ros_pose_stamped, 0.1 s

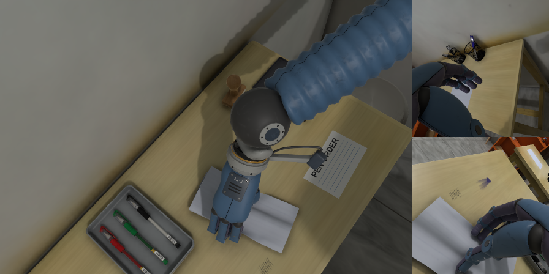R 396 -527 15, -3 -5 -100, 55 83 -6, 45, tips 14 11 145, 23 71 141, 6 71 141, -11 71 138. L 753 -4 239, 0 0 -100, -100 0 0, 116, tips 15 27 139, 23 -111 142, 6 -111 142, -10 -112 137. Camera 416 -375 670, 5 -44 -90, -99 8 -10
right_pose: {position: {x: 0.3959, y: -0.5270, z: 0.0152}, orientation: {x: -0.287, y: -0.957, z: 0.028, w: 0.008}}
right_gripper: {position: 0.0449}
right_thumb: {thumb_x: 0.0145, thumb_y: 0.0111, thumb_z: 0.1447}
right_index: {index_x: 0.0227, index_y: 0.0707, index_z: 0.1409}
right_middle: {middle_x: 0.0057, middle_y: 0.0713, middle_z: 0.1409}
right_ring: {ring_x: -0.0105, ring_y: 0.0709, ring_z: 0.1375}
left_pose: {position: {x: 0.7526, y: -0.0042, z: 0.2393}, orientation: {x: 0.707, y: -0.707, z: -0.002, w: 0.000}}
left_gripper: {position: 0.1162}
left_thumb: {thumb_x: 0.0152, thumb_y: 0.0268, thumb_z: 0.1388}
left_index: {index_x: 0.0230, index_y: -0.1108, index_z: 0.1422}
left_middle: {middle_x: 0.0060, middle_y: -0.1109, middle_z: 0.1421}
left_ring: {ring_x: -0.0105, ring_y: -0.1116, ring_z: 0.1374}

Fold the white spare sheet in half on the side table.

right_pose: {position: {x: 0.3951, y: -0.5287, z: 0.0131}, orientation: {x: -0.287, y: -0.957, z: 0.035, w: 0.011}}
right_gripper: {position: 0.0364}
right_thumb: {thumb_x: 0.0149, thumb_y: 0.0163, thumb_z: 0.1457}
right_index: {index_x: 0.0226, index_y: 0.0675, index_z: 0.1410}
right_middle: {middle_x: 0.0057, middle_y: 0.0683, middle_z: 0.1409}
right_ring: {ring_x: -0.0105, ring_y: 0.0659, ring_z: 0.1375}
left_pose: {position: {x: 0.7525, y: -0.0053, z: 0.2396}, orientation: {x: 0.707, y: -0.707, z: -0.001, w: 0.000}}
